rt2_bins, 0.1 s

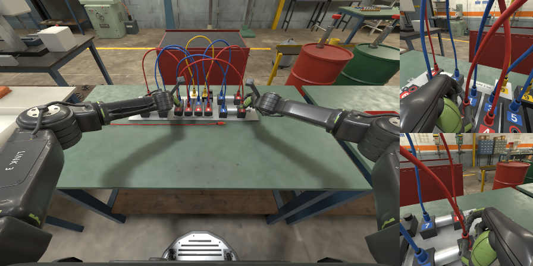R 693 -206 62, 40 47 -78, 81 -58 7, 3, tips 18 33 107, 24 57 108, 7 46 63, -10 43 55, -22 43 50. L 701 107 63, 43 -43 -79, -76 -64 -7, 3, tips 19 -33 107, 18 -58 108, 7 -45 63, -10 -43 55, -22 -42 51. Base. Head 0 49. Camera 101 -1 525, 66 0 -75, 0 -100 0

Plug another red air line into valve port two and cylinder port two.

0 128 128 128 128 128 128 254 128 128 127 128 128 128 128 128 128 128 128 128 128 128 128 128 128 128 128 128 128 255 128 126 127 128 129 127 128 128 128 128 128 128 128 128 128 128 128 128 128 128
